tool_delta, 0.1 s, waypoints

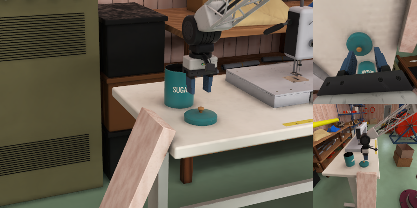R 140 497 1482, 0 100 0, -92 0 -39, 46. Camera 620, 0 35 94, 100 -1 0

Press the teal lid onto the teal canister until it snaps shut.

R483486521500500500500
